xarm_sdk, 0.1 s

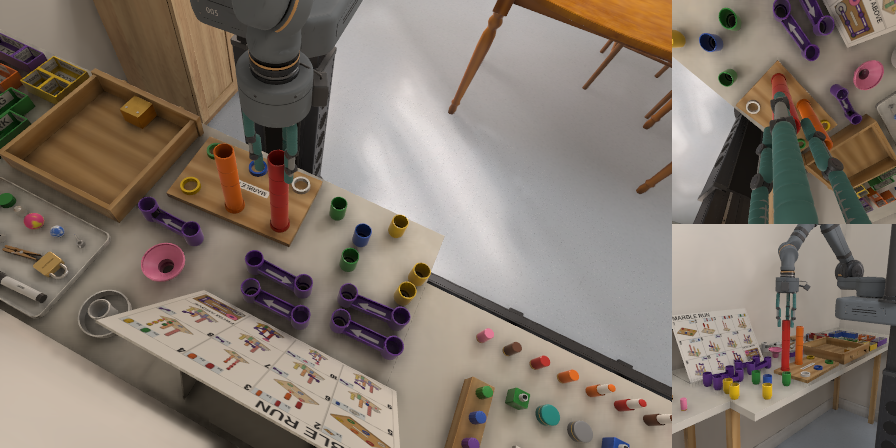R 364 203 234, 0 0 -100, 100 -5 0, 49. Base. Camera 747 394 791, -49 -9 -87, -36 93 11
arm.set_servo_cartesian([363.9, 202.7, 234.3, 179.8, -0.3, 87.3])
arm.set_gripper_position(325)
base.move(0.0, 0.0, 0.0)

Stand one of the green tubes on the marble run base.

arm.set_servo_cartesian([363.9, 202.7, 248.3, 179.8, -0.3, 87.2])
base.move(0.0, 0.1, 0.0)
